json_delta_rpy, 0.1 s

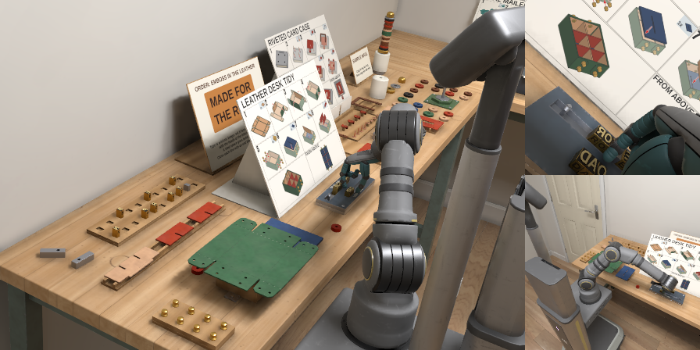R 301 -413 36, 1 6 -100, 100 -5 1, 14, tips 13 21 105, 13 57 106, 6 37 58. Base. Camera -196 1185 887, 38 -80 -46, -87 -48 12

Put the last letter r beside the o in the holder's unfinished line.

{"arm": {"position": {"x": 1.5, "y": 5.6, "z": 8.8}, "grip": 0.18}}
